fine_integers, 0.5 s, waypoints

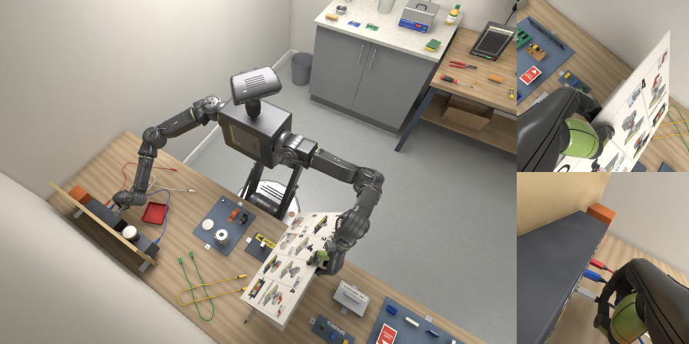R 608 -446 59, 24 -24 -94, 1 -97 25, 0, tips 17 40 105, 19 50 107, 7 45 63, -10 42 56, -22 42 51. L 411 503 405, 22 -66 -72, -49 -71 50, 0, tips 22 -46 121, 23 -59 124, 6 -52 122, -10 -43 56, -22 -42 51. Base. Camera 680 543 1364, -41 -34 -85, -57 82 -5
60788,-44631,5861,28744,643,3448,0,1708,3994,10501,1937,5032,10718,656,4464,6293,-1027,4202,5641,-2187,4166,5127,41130,50271,40468,23744,-5332,5154,0,2172,-4567,12066,2260,-5889,12406,609,-5184,12180,-1010,-4330,5605,-2201,-4189,5108,0,0,0

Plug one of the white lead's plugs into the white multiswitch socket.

61945,-44476,5915,28761,696,3528,52,2394,7050,8015,2671,2291,8023,655,4447,6305,-1017,4266,5583,-2149,4170,5118,41283,50222,40497,23706,-5309,5144,0,1824,-8610,8726,1889,-3297,11012,402,-3433,10997,-1009,-4385,5644,-2137,-4109,5180,17,-2,5
